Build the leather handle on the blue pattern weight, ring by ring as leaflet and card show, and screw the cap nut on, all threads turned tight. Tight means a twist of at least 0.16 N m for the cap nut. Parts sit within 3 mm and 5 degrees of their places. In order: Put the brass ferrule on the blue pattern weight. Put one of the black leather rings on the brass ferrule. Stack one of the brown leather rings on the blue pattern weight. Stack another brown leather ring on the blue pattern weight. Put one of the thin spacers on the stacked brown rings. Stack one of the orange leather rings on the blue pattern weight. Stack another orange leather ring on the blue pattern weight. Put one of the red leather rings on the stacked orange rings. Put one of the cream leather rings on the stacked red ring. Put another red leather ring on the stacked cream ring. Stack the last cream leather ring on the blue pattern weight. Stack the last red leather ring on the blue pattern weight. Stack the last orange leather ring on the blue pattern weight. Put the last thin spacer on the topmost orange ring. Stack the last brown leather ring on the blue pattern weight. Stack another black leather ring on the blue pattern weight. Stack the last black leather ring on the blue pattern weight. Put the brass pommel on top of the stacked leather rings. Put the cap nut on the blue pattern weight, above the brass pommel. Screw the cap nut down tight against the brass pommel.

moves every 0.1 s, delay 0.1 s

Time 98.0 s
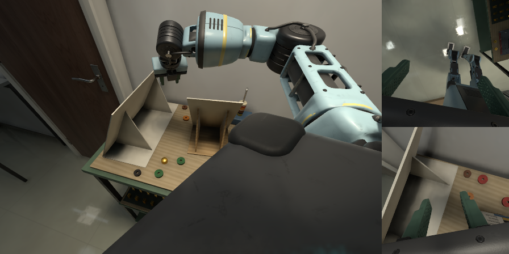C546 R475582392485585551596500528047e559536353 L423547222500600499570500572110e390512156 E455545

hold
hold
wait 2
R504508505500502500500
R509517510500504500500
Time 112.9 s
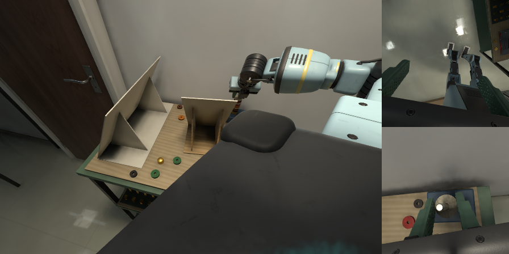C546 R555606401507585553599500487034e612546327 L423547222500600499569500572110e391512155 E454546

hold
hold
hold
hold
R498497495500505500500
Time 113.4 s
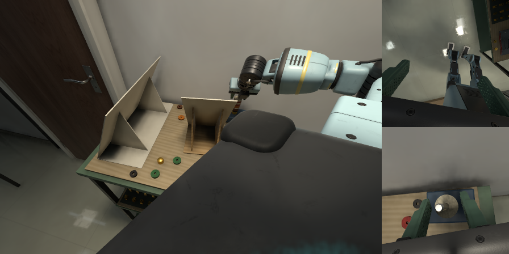C546 R555607401507585552599500487047e611546327 L423547222500600499569500572110e391512155 E454546

R495495490500511500500
R490495487500518500500
R484496487500523500500
R477503490499526501500
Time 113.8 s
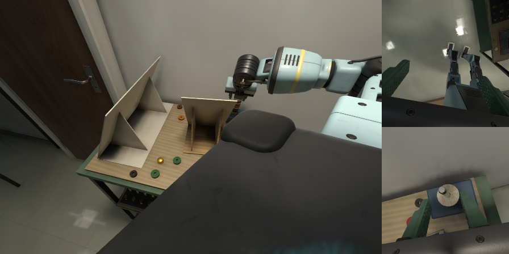C546 R551605396520585549593500463047e606547332 L423547222500600499569500572110e390512155 E454546

R472511495498527501500
R469522501498529501500
R468530505497531502500e448510531
R467535507497531503500
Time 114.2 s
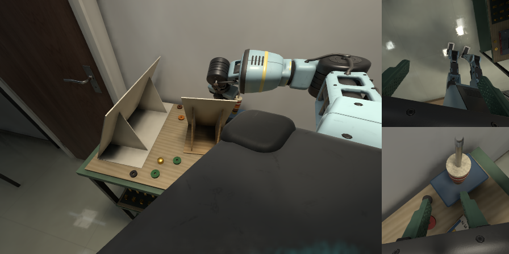C546 R536615396538587531563500423047e587551346 L423547221500600499569500572110e391512155 E454546

R467534508498530504500
R470534506498528503500
R475529505499524503500
R482520504500517503500
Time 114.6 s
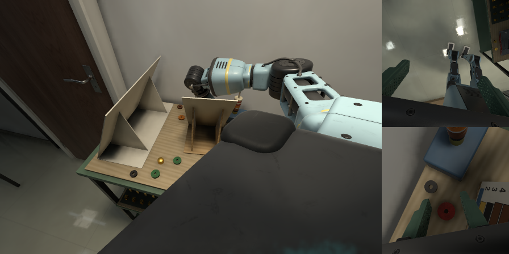C546 R525627398543589514531499405047e565558352 L423546221500600499569500572110e391512155 E454546

R489512503500510502500
R495506501500505501500
hold
hold
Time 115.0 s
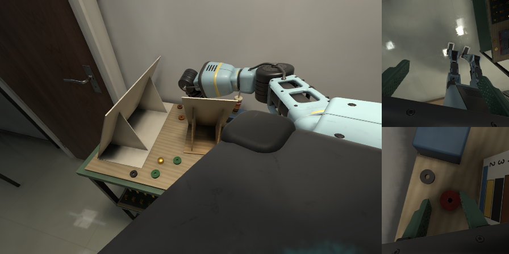C546 R522631399543590509522500402047e560560353 L423546221500600499569500572110e391512155 E454546

R503503498
R506507496
R505511497
R502512499
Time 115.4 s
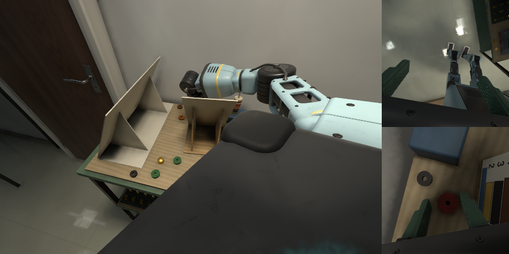C546 R524634398543590510522500402047e562561352 L423546221500600499569500572110e391512155 E454546

R500510500
R499506501
hold
hold
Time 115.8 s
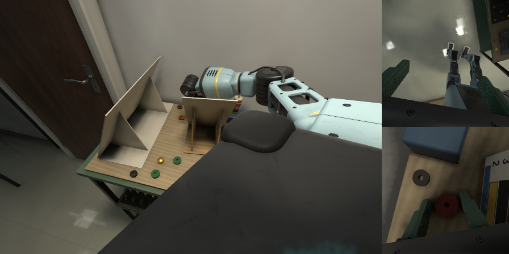C546 R524636398543590510522500402047e561562352 L423546221500600499569500572110e391512155 E454546

R500501500500500500484
hold
hold
hold
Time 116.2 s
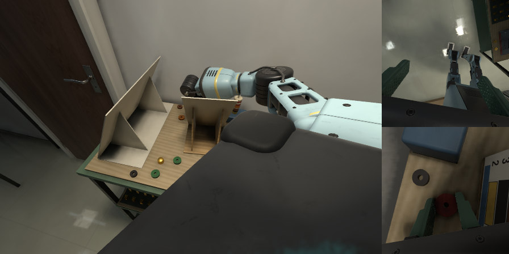C546 R524636398543590510522500402033e561562353 L423546221500600499569500572110e391512155 E454546

R501500500
R501495500500500500497
R502488500501498500500
R507476501501494500500
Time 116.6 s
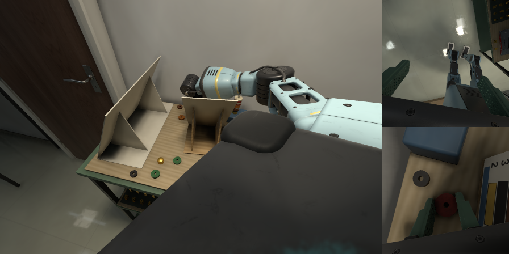C546 R524634398543590510523500403033e562561352 L423546221500600499569500572110e391512155 E454546

R512466501500490500500
R517460501500486499500
R520458502500483499500
R520458502500482499500
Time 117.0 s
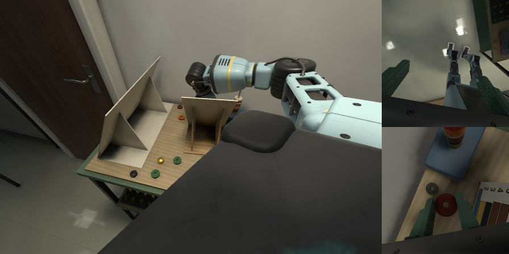C546 R531617398540590519542501409033e574554350 L423546221500600499569500572110e391512155 E454546

R520459501500483499500
R520460502500483499500
R521461502500482499500
R521461502500482500500
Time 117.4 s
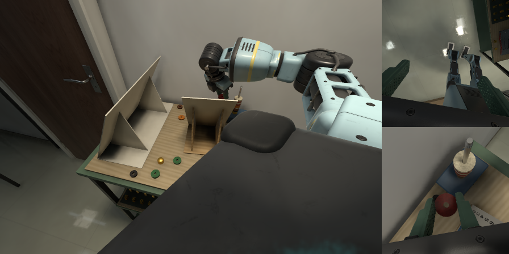C546 R540600399534589530565500424033e588548345 L423546221500600499569500572110e391512155 E454546

R521463501500483500500
R522472501500484500500
R523482502500485500500
R522493502499486500500
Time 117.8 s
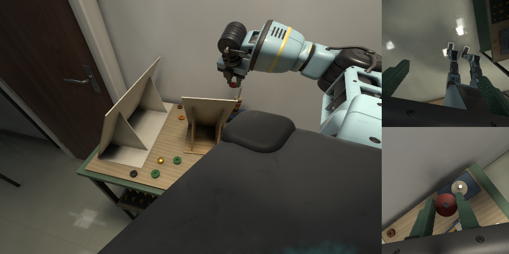C546 R550587400524589538583500445033e599546338 L423546221500600499569500572110e391512155 E454546

R519500502499489500500
R514504501500493500500
R509504501500496500500
hold
